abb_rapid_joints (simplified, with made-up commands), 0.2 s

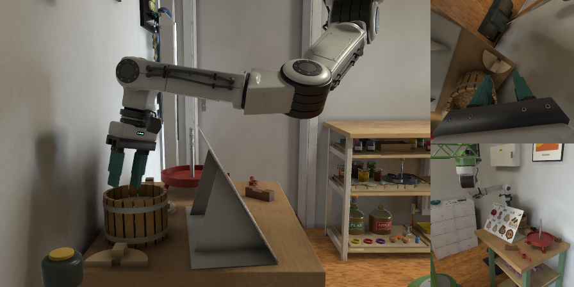R joints -63 63 72 77 -51 -89 37, 880 238 192, 19 12 -97, 66 72 21, 46. Torso joints 486. Base. Camera 671 1057 410, 2 -99 -17, -100 -1 -1
MoveAbsJ [-63.0,62.6,72.2,76.7,-50.9,-88.9,36.8], v10, fine, tool0;
g_MoveTo 45.6;
Set_torso [486.4];
Set_base [0.0,0.0,0.0];

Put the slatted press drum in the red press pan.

MoveAbsJ [-52.5,63.5,69.5,65.1,-53.7,-91.6,33.1], v300, fine, tool0;
Set_base [0.0,-0.2,0.0];
